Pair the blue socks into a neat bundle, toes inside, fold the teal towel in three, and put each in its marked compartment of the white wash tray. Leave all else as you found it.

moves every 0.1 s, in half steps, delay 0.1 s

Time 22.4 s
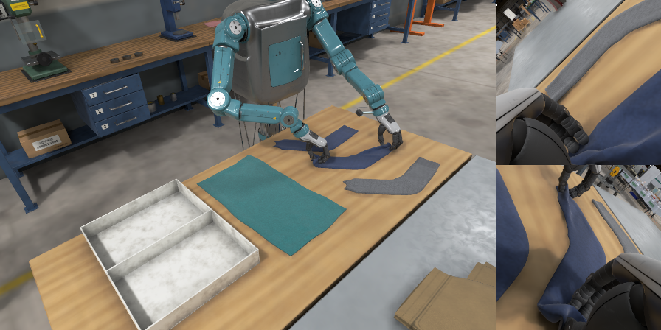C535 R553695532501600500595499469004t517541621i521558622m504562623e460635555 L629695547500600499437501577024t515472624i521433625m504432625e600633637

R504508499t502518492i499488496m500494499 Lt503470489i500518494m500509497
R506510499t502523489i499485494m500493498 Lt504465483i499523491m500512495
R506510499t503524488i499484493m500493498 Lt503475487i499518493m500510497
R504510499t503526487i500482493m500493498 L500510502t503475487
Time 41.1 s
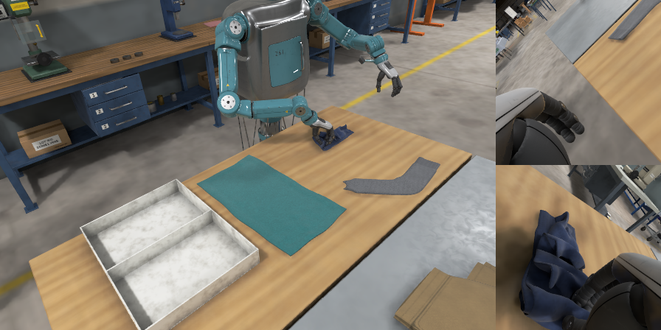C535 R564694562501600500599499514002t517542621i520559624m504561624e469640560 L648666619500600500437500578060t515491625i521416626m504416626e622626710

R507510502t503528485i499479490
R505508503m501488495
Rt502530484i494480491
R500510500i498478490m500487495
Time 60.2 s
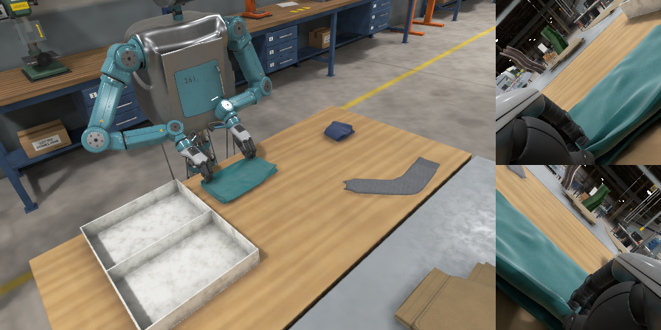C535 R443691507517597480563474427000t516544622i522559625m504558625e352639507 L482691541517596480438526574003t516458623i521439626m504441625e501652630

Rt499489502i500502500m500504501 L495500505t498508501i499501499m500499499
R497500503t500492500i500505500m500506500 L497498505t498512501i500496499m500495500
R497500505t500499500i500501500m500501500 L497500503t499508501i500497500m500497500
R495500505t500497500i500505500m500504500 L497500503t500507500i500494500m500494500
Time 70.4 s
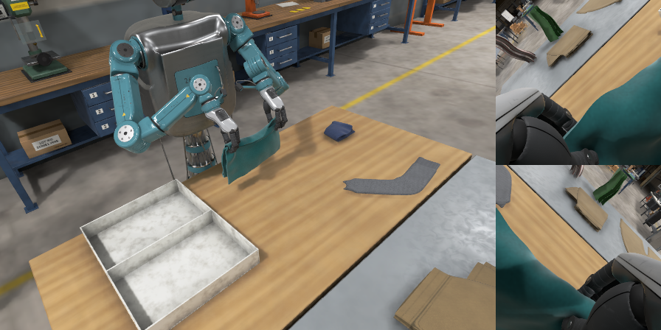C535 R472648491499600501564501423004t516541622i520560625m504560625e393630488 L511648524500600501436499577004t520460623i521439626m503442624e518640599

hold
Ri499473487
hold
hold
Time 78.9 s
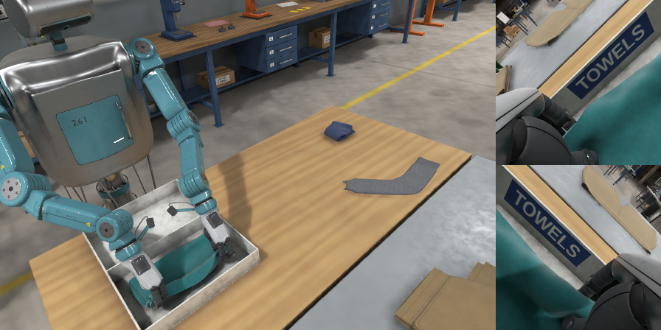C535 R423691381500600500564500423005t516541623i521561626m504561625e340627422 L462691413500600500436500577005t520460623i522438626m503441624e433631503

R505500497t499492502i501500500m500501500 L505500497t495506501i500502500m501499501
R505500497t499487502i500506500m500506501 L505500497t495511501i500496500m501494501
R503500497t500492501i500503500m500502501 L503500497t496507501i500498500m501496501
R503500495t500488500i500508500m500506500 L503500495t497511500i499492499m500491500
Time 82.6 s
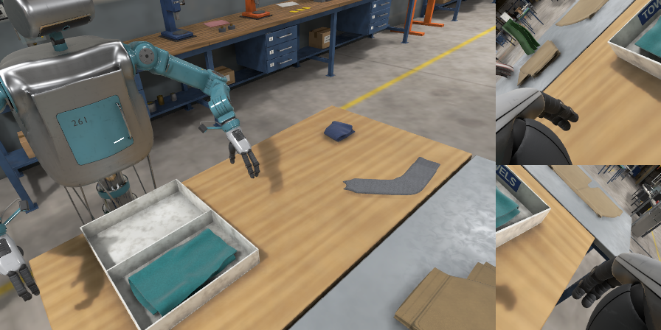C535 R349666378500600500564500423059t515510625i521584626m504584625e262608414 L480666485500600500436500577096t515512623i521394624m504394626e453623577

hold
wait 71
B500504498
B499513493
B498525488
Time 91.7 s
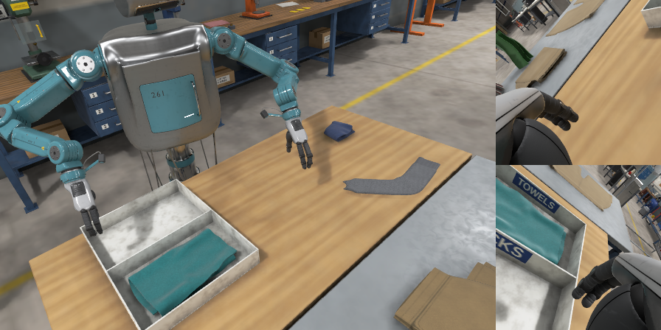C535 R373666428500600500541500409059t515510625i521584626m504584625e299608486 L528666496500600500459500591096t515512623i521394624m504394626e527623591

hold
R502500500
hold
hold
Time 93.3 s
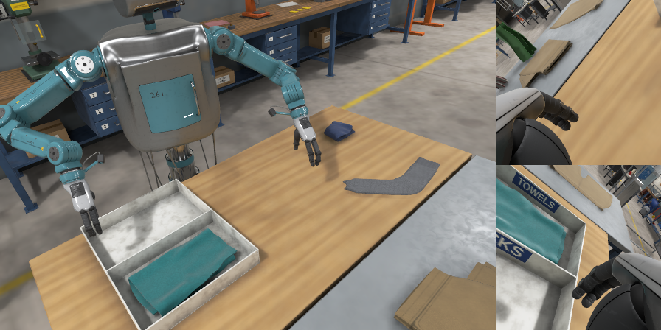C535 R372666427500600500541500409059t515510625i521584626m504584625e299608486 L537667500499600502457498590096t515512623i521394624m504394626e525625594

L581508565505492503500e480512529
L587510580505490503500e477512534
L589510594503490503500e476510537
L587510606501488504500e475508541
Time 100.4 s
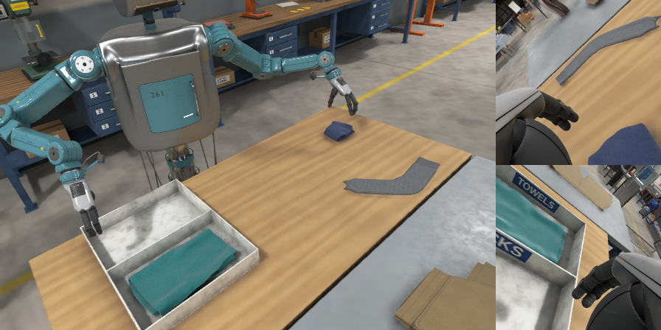C535 R372666427500600500541500409059t515510625i521584626m504584625e299608486 L588667586500600500433499574096t515512623i521394624m504394626e505626623

L507576504
L505580503
L502574501
L502562500
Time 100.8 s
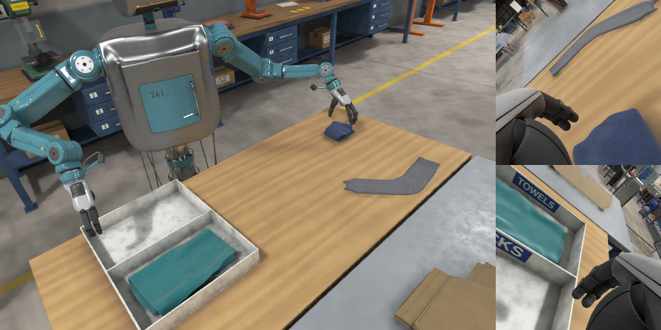C535 R372666427500600500541500409059t515510625i521584626m504584625e299608486 L589681586500600500432500574096t515512623i521394624m504394626e505630619

L500550500
L500538500
L500522500
hold
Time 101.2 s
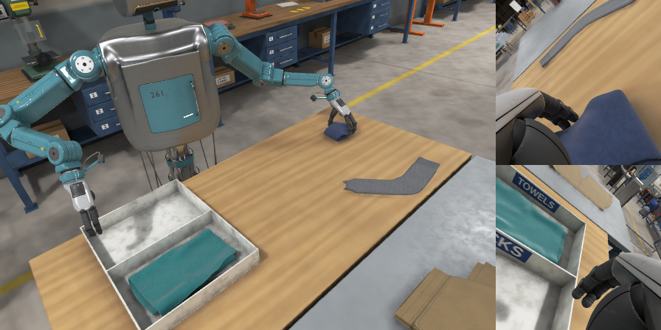C535 R372666427500600500541500409059t515510625i521584626m504584625e299608486 L589692586500600500432500574096t515512623i521394624m504394626e506633615

hold
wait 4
L500502500
L500504500
L500506500
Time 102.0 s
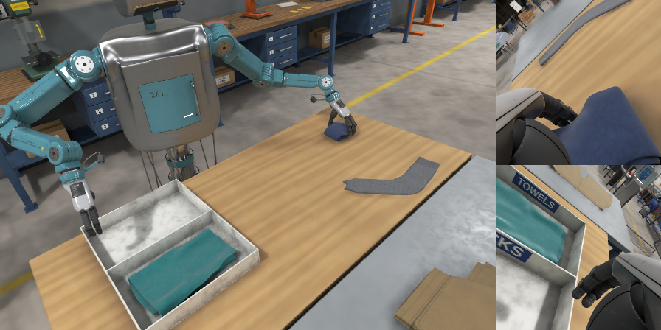C535 R372666427500600500541500409059t515510625i521584626m504584625e299608486 L589693587500600500432500574096t515512623i521394624m504394626e506633615

L500508500
L500508500
L500508500
L500506500t500490502i500510502m500505500
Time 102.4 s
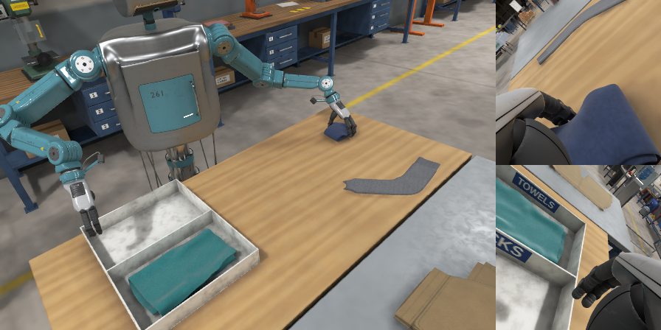C535 R372666427500600500541500409059t515510625i521584626m504584625e299608486 L589695587500600500432500574096t515512623i521394624m504394626e506633614

Lt500484502i500515502m500510500
L498506500t500484501i500515501m500512500
L498508500t500489500i500511500m500513500
Lt500489500i500510500m500512500
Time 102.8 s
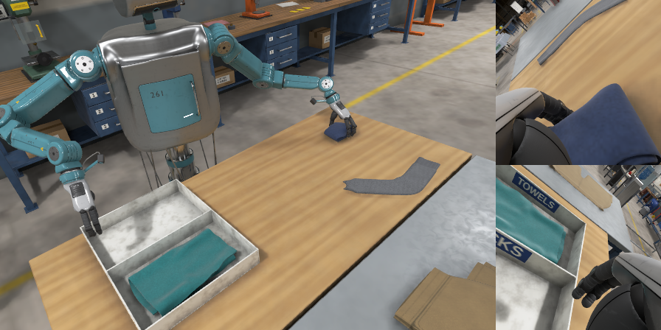C535 R372666427500600500541500409059t515510625i521584626m504584625e299608486 L590695586501600500432501574080t515500625i521408626m504401625e506633614

Lt500493500i500504500m500513500
Lt501493500i500504499m500512500
L499510502i500504499m500505500
Lm500505500
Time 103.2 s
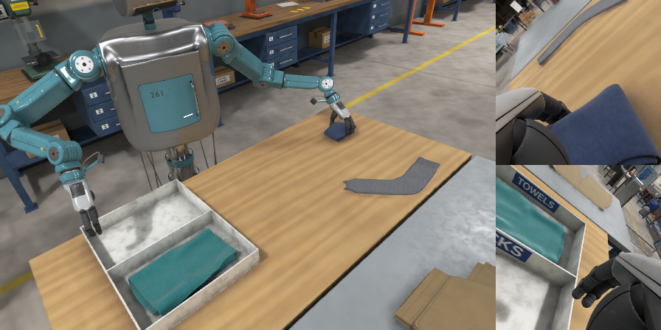C535 R372666427500600500541500409059t515510625i521584626m504584625e299608486 L590695586501600500432501574065t515495624i521416625m504414625e506633614

Lt500494500
L498508500
Lt500494500
Lt500494500
L499510502t501486500i500508500m500504500
Lt502472497i499517498m500509499
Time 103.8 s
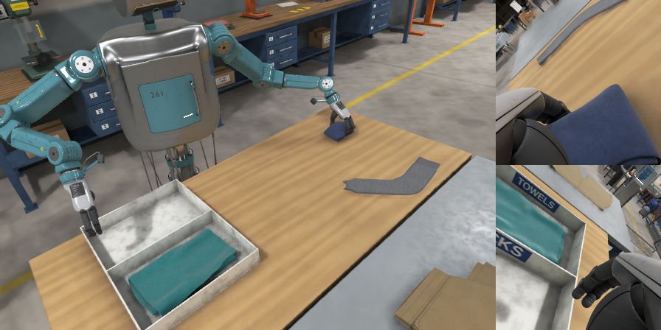C535 R372666427500600500541500409059t515510625i521584626m504584625e299608486 L590695586501600500432500574059t515492624i521419625m504418625e506633614

Lt503464493i499522496m500511498
L498510500t503460488i499523494m500514497
Lt503469488i500520494m500515497
L498504500i500519494m500513498
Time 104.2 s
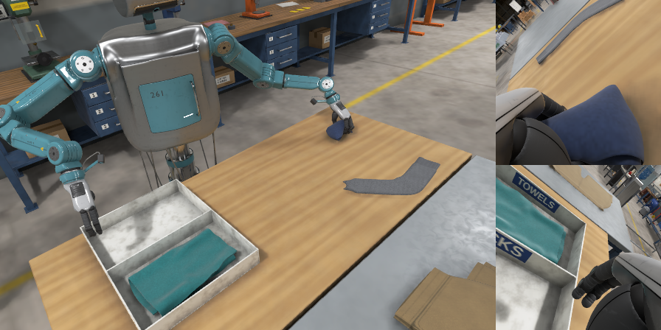C535 R372666427500600500541500409059t515510625i521584626m504584625e299608486 L590696586500600500432500574015t516464620i520437622m504430623e506633614

Lt503477490i499521493m500510498
Lt503474488i499522492m500509498
Lt503472487i499523491m501510497
Lt503471486i499524490m501510497
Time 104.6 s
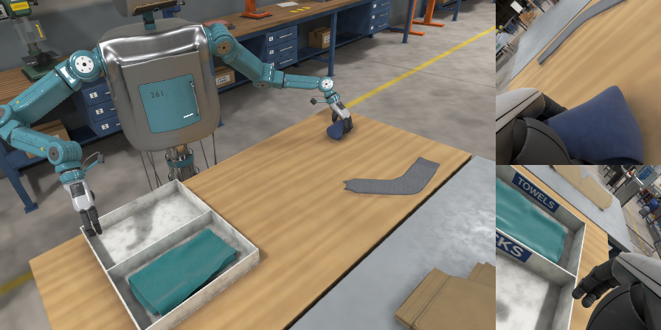C535 R372666427500600500541500409059t515510625i521584626m504584625e299608486 L590695586501600500432501574009t517463621i523439624m504439623e506633614

Lt503470485i495524490m501511496
Lt503469485m500511496
Li499525489
Lt504468484i498525489m500511496
Lt504467483i499526488
Lm501512495
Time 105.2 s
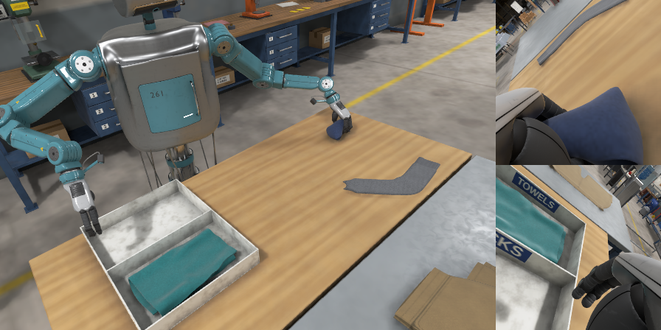C535 R372666427500600500541500409059t515510625i521584626m504584625e299608486 L590695586501600500432501574008t516464622i521441625m504442624e506633614

Lt504466483i498526488
hold
Li499527488
Lt504465482m500512494
hold
Li499527487
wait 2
L497478503
L493446498
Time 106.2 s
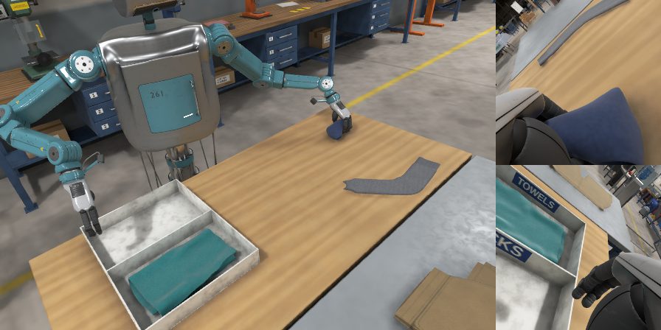C535 R372666427500600500541500409059t515510625i521584626m504584625e299608486 L590695586501600499432501574007t516465623i521442625m505443624e506633614

L488428476500502500500t504464482m500512495
L476430452500504500500
L467444430500504500500t505463481i499527486m500513494
L460460419500506502500i499528486
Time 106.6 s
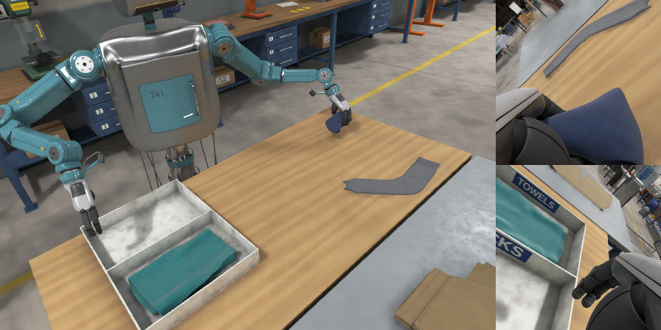C535 R372666427500600500541500409059t515510625i521584626m504584625e299608486 L587682581501600500433501575007t516465623i521442625m505443625e504632619

L457468414
L457470414498506500500
L452474413498506500500
L450478413500506500500t504462481
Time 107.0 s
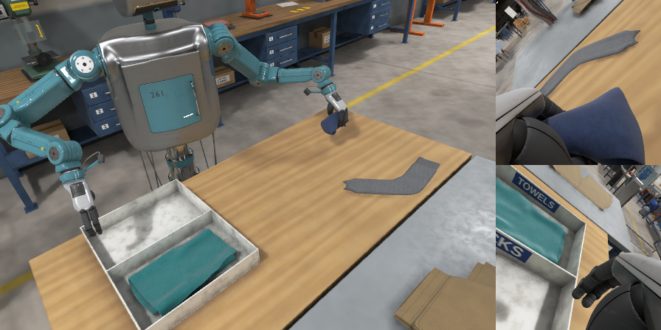C535 R372666427500600500541500409059t515510625i521584626m504584625e299608486 L578674564501600500436500577007t516465623i520442625m505443625e502633618

L447480416500506500500
L447482418498506500500
L448486422499506502500t504462480i499529486m500513494
L457488432500506502500
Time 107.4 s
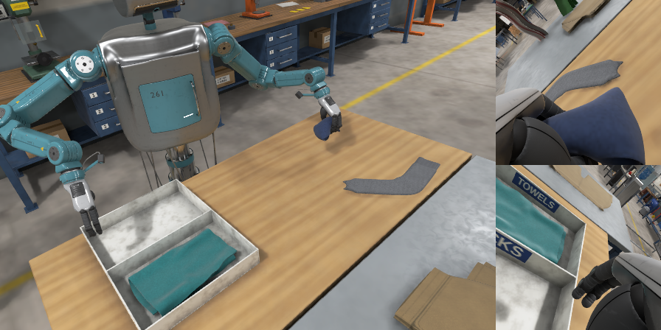C535 R372666427500600500541500409059t515510625i521584626m504584625e299608486 L567670546501600500439500579007t517465624i520442626m505443625e502636615

L474492459500504500500
Li498530485m499514493
Lt504461480
hold
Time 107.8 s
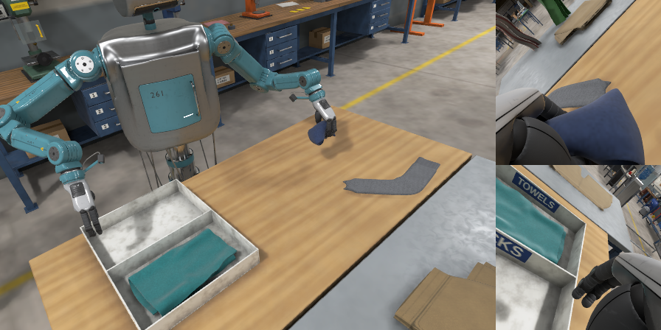C535 R372666427500600500541500409059t515510625i521584626m504584625e299608486 L561668536501600500441500581007t517465624i521442626m505444625e504637611

Lt504460479m501514493
Li497530485
L500500500
hold
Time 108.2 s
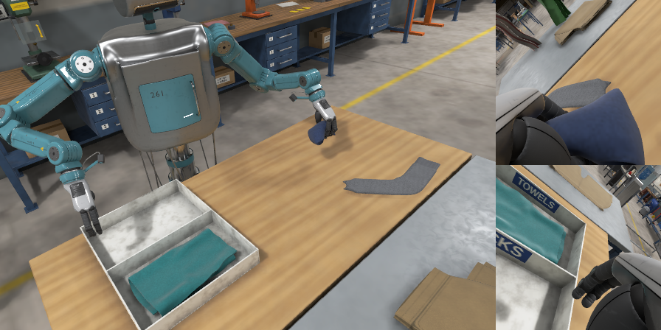C535 R372666427500600500541500409059t515510625i521584626m504584625e299608486 L561668537500600500441500581006t517465624i522443626m502445625e504637611

L493500489i497531484
L470498462500504500500t504459478
L448498437500506500500
L436496423500506500500m503513493
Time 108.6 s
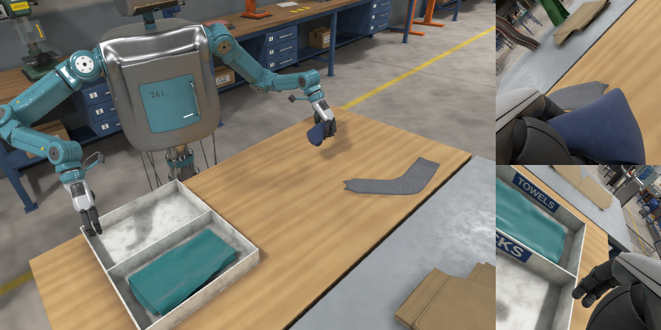C535 R372666427500600500541500409059t515510625i521584626m504584625e299608486 L558668533500600500442500582006t517465624i521443626m502446625e504638610

L431496420500506500500
L429496420500506500500e497526447
L426498423499506502500
L422498426499508502500
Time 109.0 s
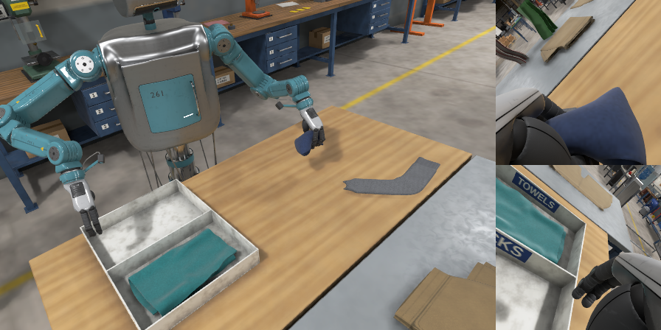C535 R372666427500600500541500409059t515510625i521584626m504584625e299608486 L546668519501600500445500584006t517465624i522443626m501446624e504642600

L421498429500508500500
L419496429500508500500
L416496432
L415498436499506502500
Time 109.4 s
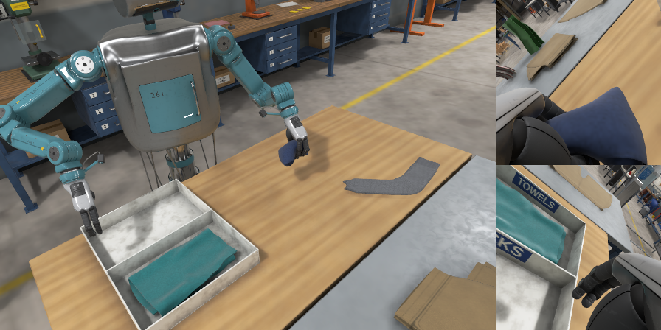C535 R372666427500600500541500409059t515510625i521584626m504584625e299608486 L527667501500600500450500587006t518465624i522443626m502446624e502647588

L411498439498508500500
L410498442500508500500
L410496444500508502500m503512494
L409496446500508502500
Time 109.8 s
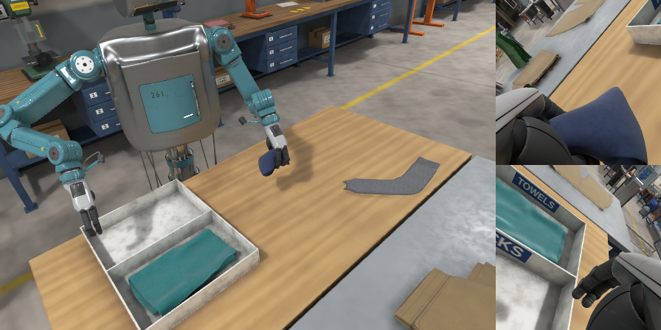C535 R372666427500600500541500409059t515510625i521584626m504584625e299608486 L508667488500600500454500589005t518465624i522443626m502447624e496650575

L405498449500506500500
L404498453500506500500
L403496456498508500500e478496450
L403496458498508500500e498486449
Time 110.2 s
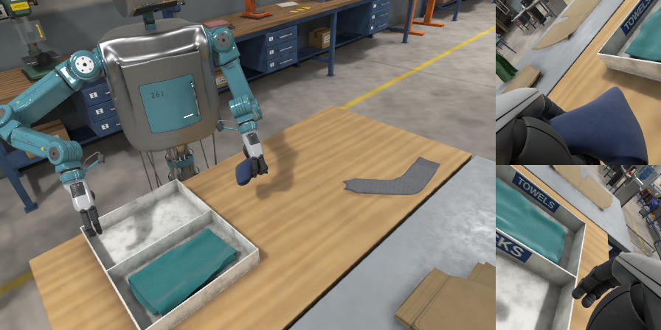C535 R372666427500600500541500409059t515510625i521584626m504584625e299608486 L488666477500600500458500591005t519465624i522443626m502447624e487652563

L402498460500506502500m503512494e507480443
L400498462500506502500e507476437
L399498467500508502500e505472435
L400498469500508502500e481478439
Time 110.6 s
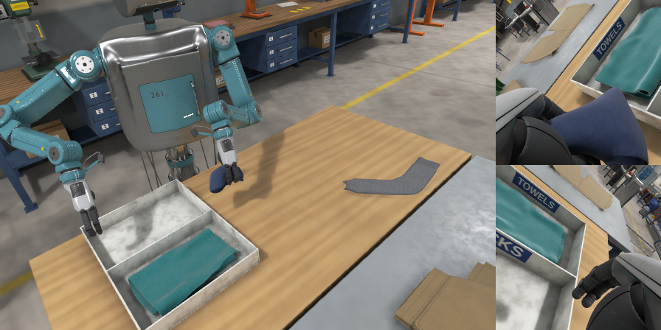C535 R372666427500600500541500409059t515510625i521584626m504584625e299608486 L467666469500600500463500593005t519465624i521443626m502447625e487649551

L398498471500506502500i497531484e454486447
L395498474498506500500
L395496476498506500500e438488455
L398496477500506502500e456474447
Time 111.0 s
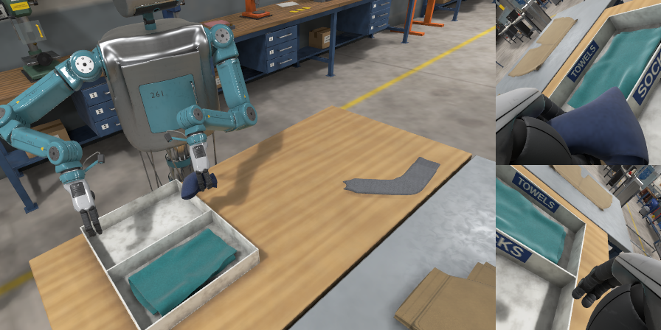C535 R372666427500600500541500409059t515510625i521584626m504584625e299608486 L446665463500600500467500594005t519465624i521443627m502448625e479645540

L403496480500506502500t502458478e471462441
L416498483500506500500e479458446
L436498489m503512493e481464457
L466498494500502502500i497532484e490480478
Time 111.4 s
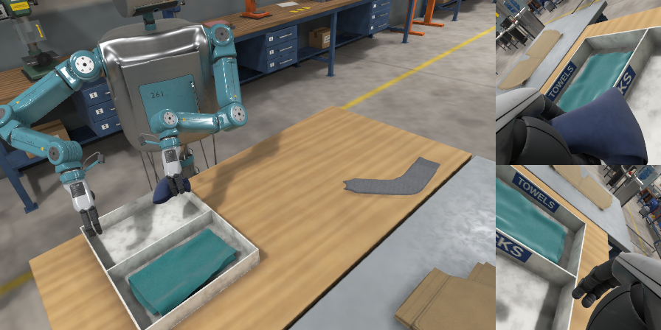C535 R372666427500600500541500409059t515510625i521584626m504584625e299608486 L425665458500600500471500596004t520465625i521443627m502448625e471638528

hold
L500500500m502513493
Lt501458477
hold
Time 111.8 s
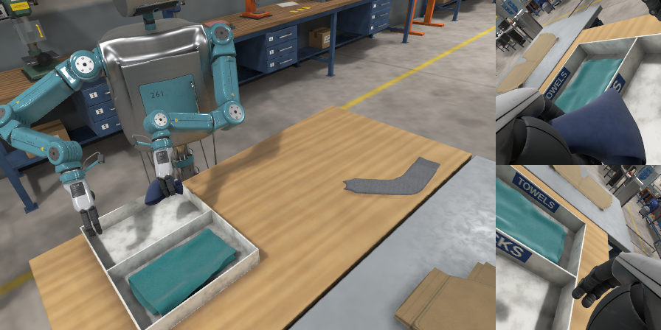C535 R372666427500600500541500409059t515510625i521584626m504584625e299608486 L421665458500600500472500596004t520465625i521444627m504448625e470635525

hold
L498504500
L487528497e501494494
L471554493e498486484
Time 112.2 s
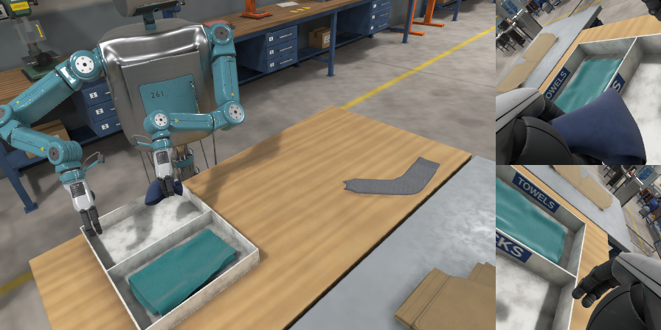C535 R372666427500600500541500409059t515510625i521584626m504584625e299608486 L420666458499600500472500596004t521465625i521444627m506447625e470636525

L464574488500502500500e491478480
L462580489e482476478
L467576490498500500500e473482484
L473568492e468496495
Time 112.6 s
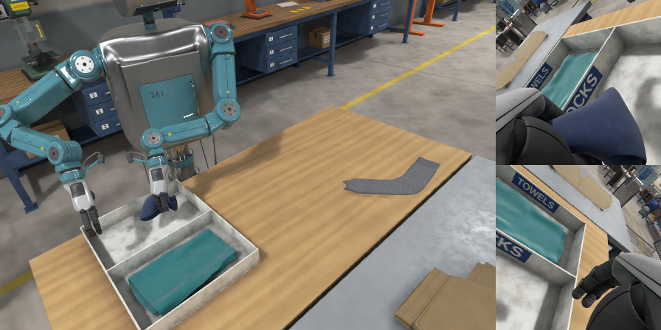C535 R372666427500600500541500409059t515510625i521584626m504584625e299608486 L413681456500600500472500596004t521465625i521444627m506447625e468632521

L478554493
L483540496
L491522498
hold
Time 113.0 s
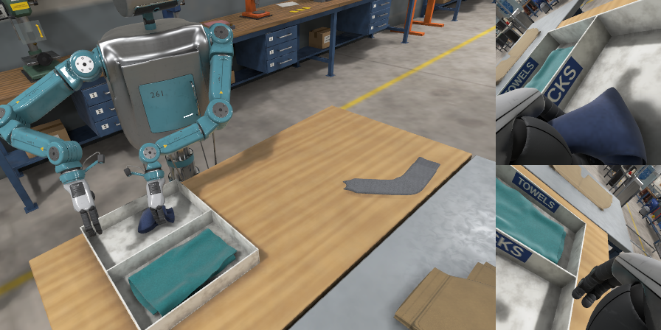C535 R372666427500600500541500409059t515510625i521584626m504584625e299608486 L409692454500600500472500596004t521465625i521444627m506447625e461631521

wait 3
Lt500459478i497530484
L500498500t498469487i498522490m499508496
Lt496491497i499503497m499496499
L500498500t495497499i500500498m499496500
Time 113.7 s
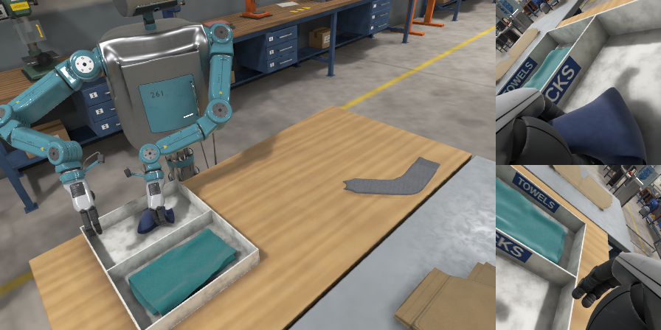C535 R372666427500600500541500409059t515510625i521584626m504584625e299608486 L409692454500600500472500596005t520466625i521444627m505447625e461632522

L500498500t495503499i500494498m500491500
L500496500t495500499i500498499m500497500
Lt496505499i500493499m500492499
L500498500m500495500
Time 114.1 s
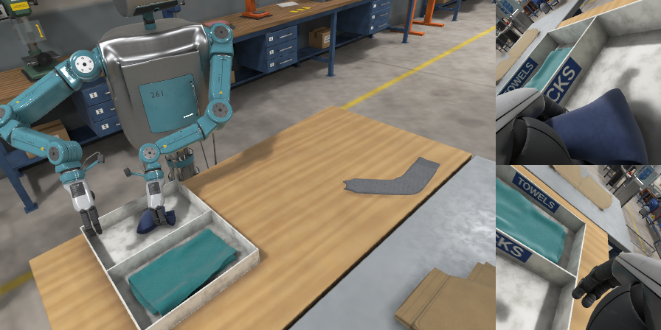C535 R372666427500600500541500409059t515510625i521584626m504584625e299608486 L409691454500600500472500596014t515467624i521439625m504439625e461632521

L500498500t499510500i500489500m500492500
Lt501506500i500496500m500498500
L502498500t502507500i500494501m500494500
L502496500t502503500i500498500m500497500
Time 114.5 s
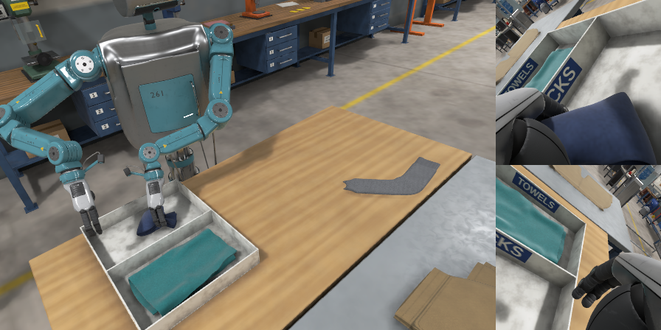C535 R372666427500600500541500409059t515510625i521584626m504584625e299608486 L409691454500600500472500596030t514476624i521430625m504432625e461632521

Lt501507500i500493500m500492500
L500498500t500502500i500498500m500497500
L500498500t500507500i500494500m500493500
L500492500t500503500i500498500m500497500
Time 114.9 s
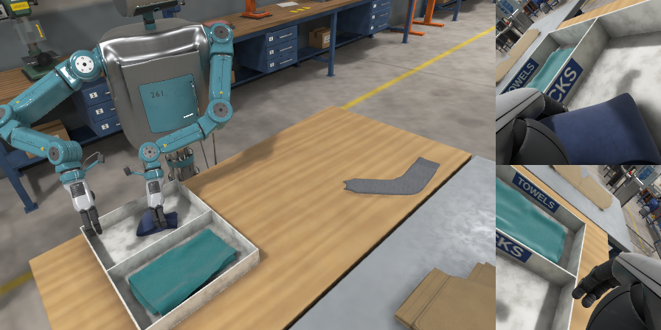C535 R372666427500600500541500409059t515510625i521584626m504584625e299608486 L409690454500600500472500596041t515481624i521425625m504425625e461631521

L500466500t500508500i500493500m500493500
L500434500t500502500i500498500m500498500e516480482
L500410500t500507500i500493500m500494500e525460467
L501402504t500510500i500490500m500490500e531446459
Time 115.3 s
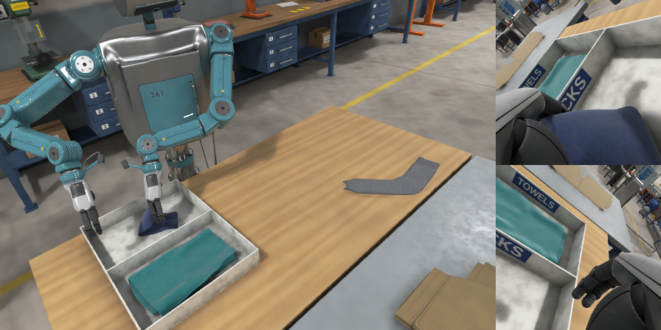C535 R372666427500600500541500409059t515510625i521584626m504584625e299608486 L409681454500600499472500596053t515487624i521420625m504419625e463630520

L511404518t500515500i500485500m500485500e537448464
L518410531t500514500i500486500m500486500e542450471
L519422535e541446474
L516438531e534446477
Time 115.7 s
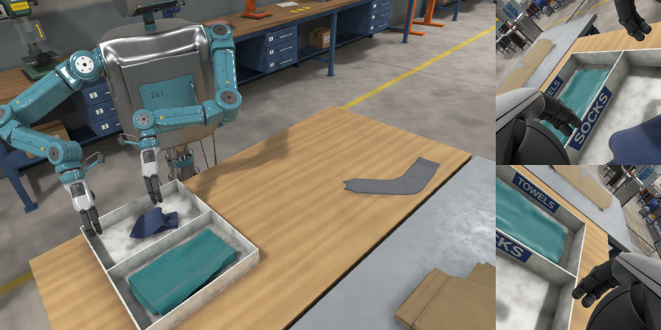C535 R372666427500600500541500409059t515510625i521584626m504584625e299608486 L411661458499600499472501596085t515503624i521403625m504403625e471619512

L511464520e519464485
hold
hold
hold
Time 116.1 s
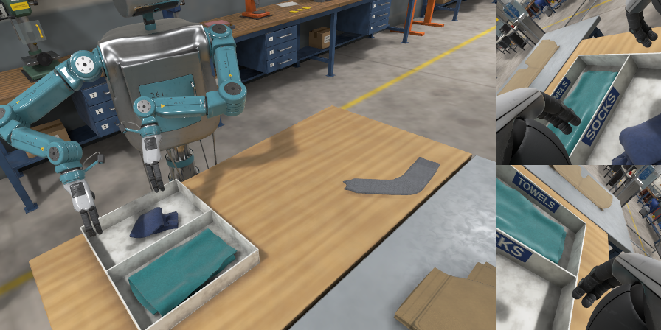C535 R372666427500600500541500409059t515510625i521584626m504584625e299608486 L413655462500600499472501596089t515505624i521401625m504401625e476612509

hold
L491532488500504500500t500503500i500498500m500497500
L482564476500508500500t500502500m500498500
L478580468502508500500t501504499i500496499m500495500
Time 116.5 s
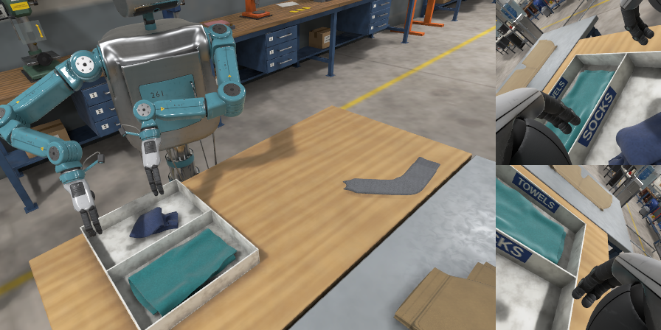C535 R372666427500600500541500409059t515510625i521584626m504584625e299608486 L412659460500600500474500597093t515507624i521399625m504400625e475612509

L476580469500508500500t501501500i500498500m500498500
L481570472498508500500t500504499i500496499m500495500
L485554479498508500500e473528515
L491532488e482522512
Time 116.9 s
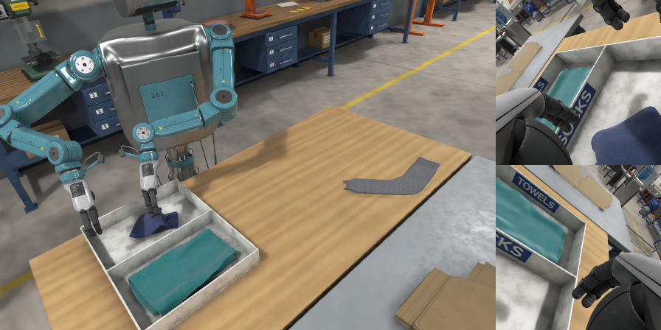C535 R372666427500600500541500409059t515510625i521584626m504584625e299608486 L408674454500600500479500598096t515510623i521395624m504395625e468618511

Lt500501500
hold
hold
hold
L504528499t500499501i500501501m500502500
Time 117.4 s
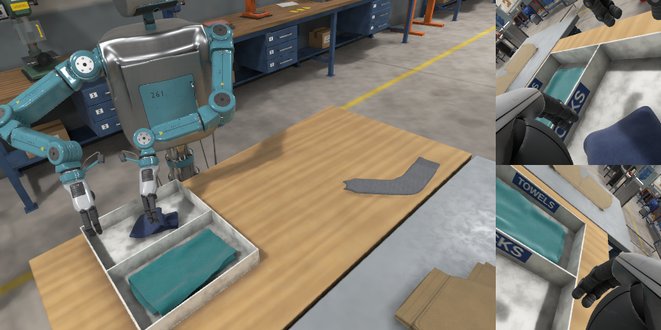C535 R372666427500600500541500409059t515510625i521584626m504584625e299608486 L407677453500600500481500598096t515512623i522394624m504394625e466621513

L506554499t500498501i500503501m500503500
L506558501t500496501i500505502m500501500
L504544501t500499501i500501501m500501500
L504524499500498502500
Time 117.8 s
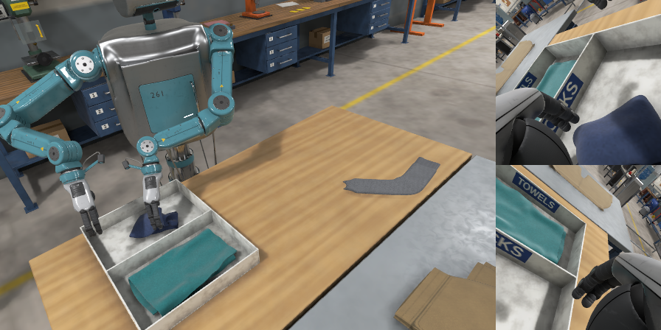C535 R372666427500600500541500409059t515510625i521584626m504584625e299608486 L408686453500600500481500598096t515510624i521397625m504396625e465624515

hold
L500500500500500500500
L500500500t500496501i499500500m500503500
Lt500491501i500506500m500508500
Lt500487500i500509500m500512500
